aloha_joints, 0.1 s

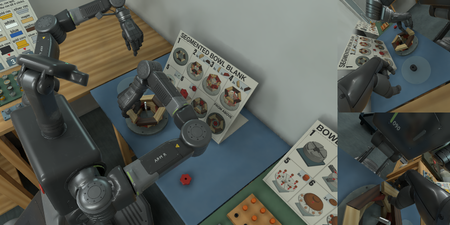R joints 98 5 -81 92 126 -91 -90, 314 84 89, 5 13 -99, -100 4 -4, 11, tips 15 29 124, 15 64 125, 6 45 62, -10 43 56, -22 42 51. L joints 119 61 -101 76 133 -91 -72, 486 343 163, 0 1 -100, 1 100 1, 22, tips 15 -21 124, 15 -73 125, 7 -44 74, -10 -40 66, -21 -39 59. Torso joints 212. Base. Camera 59 -530 931, 36 50 -79, 80 -59 -1
[2.085, 1.065, -1.762, 1.328, 2.330, -1.581, -1.256, 0.23, 0.015, -0.021, 0.124, 0.015, -0.073, 0.125, 0.007, -0.044, 0.074, -0.010, -0.040, 0.066, -0.021, -0.039, 0.059, 1.704, 0.084, -1.415, 1.603, 2.192, -1.595, -1.566, 0.11, 0.015, 0.029, 0.124, 0.015, 0.064, 0.125, 0.006, 0.045, 0.062, -0.010, 0.043, 0.056, -0.022, 0.042, 0.051, 0.212, 0.000, 0.000, 0.000]

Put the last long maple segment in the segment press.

[2.085, 1.065, -1.762, 1.328, 2.330, -1.581, -1.256, 0.22, 0.015, -0.022, 0.125, 0.015, -0.072, 0.125, 0.006, -0.044, 0.074, -0.010, -0.040, 0.066, -0.021, -0.039, 0.059, 1.701, 0.077, -1.419, 1.590, 2.193, -1.605, -1.573, 0.00, 0.016, 0.043, 0.120, 0.017, 0.050, 0.121, 0.006, 0.045, 0.062, -0.010, 0.043, 0.055, -0.022, 0.042, 0.051, 0.212, 0.000, 0.000, 0.000]
